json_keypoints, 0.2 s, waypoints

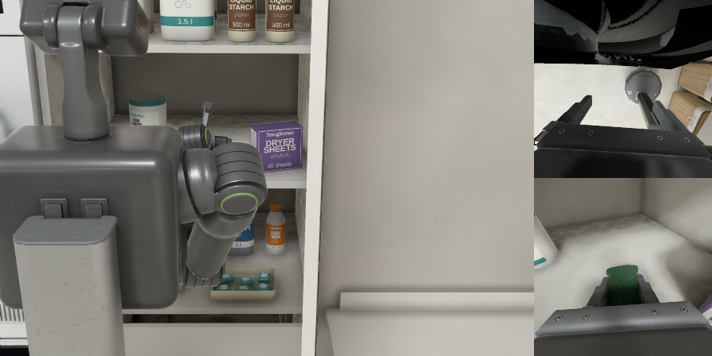R 670 -166 1262, 89 -20 -42, -23 -97 0, 48. L 311 322 1308, 0 0 -100, 0 -100 0, 110. Camera -954 -268 1788, 94 -2 -35, -1 -100 1
{"right": {"points": [564.0, -141.8, 1311.7, 678.0, -133.5, 1261.9, 662.7, -199.3, 1261.9]}, "left": {"points": [311.4, 322.0, 1428.4, 311.1, 256.8, 1308.6, 311.1, 386.8, 1308.3]}}

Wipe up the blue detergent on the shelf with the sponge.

{"right": {"points": [538.1, -149.9, 1311.3, 651.3, -141.5, 1260.4, 637.1, -205.6, 1260.5]}, "left": {"points": [310.6, 321.6, 1428.7, 310.4, 256.6, 1308.7, 310.5, 386.6, 1308.7]}}
